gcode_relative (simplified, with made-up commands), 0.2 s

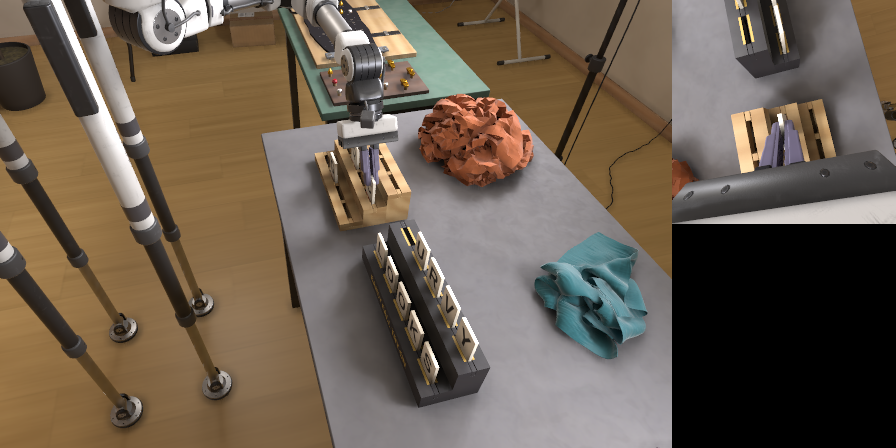R 581 -283 97, -5 -43 -90, -99 11 0, 5. Base. Camera 270 -933 710, 24 65 -72, 94 -34 0

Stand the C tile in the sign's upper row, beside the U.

G91 G1 X0.0 Y-0.8 Z11.2 A0.0 B0.0 C0.0 S0.0
